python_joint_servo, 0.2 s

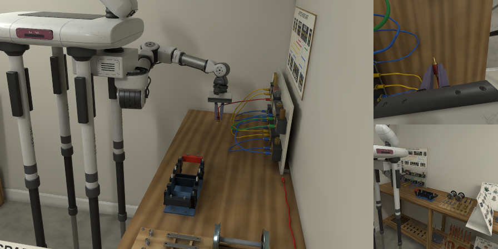R joints -99 109 91 114 65 78 71, 582 252 138, 1 -16 -99, -99 -11 0, 12. Torso joints 689. Base. Camera 668 -1312 717, -14 92 -37, 99 16 4
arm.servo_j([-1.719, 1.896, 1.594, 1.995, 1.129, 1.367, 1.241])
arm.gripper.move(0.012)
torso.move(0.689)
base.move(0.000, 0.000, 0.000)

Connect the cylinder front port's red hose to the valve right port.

arm.servo_j([-1.697, 1.895, 1.539, 1.963, 1.131, 1.391, 1.007])
arm.gripper.move(0.000)
